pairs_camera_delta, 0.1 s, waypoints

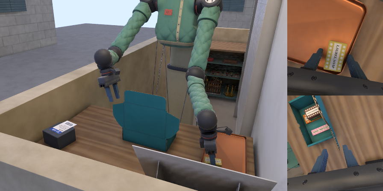R -148 12 1185, 24 95 22, -55 32 -77, 40. L 317 295 1067, 23 92 32, -24 37 -90, 64. Base. Camera 709, 2 -92 -39

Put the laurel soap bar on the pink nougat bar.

R: position x=+1 y=+0 z=+0 rotation rx=+0.0 ry=+0.6 rz=+0.1 | L: position x=+1 y=+0 z=-1 rotation rx=+0.0 ry=-0.4 rz=-0.1 grip=-31 | base forward=+0 left=+0 turn_left=+0.0
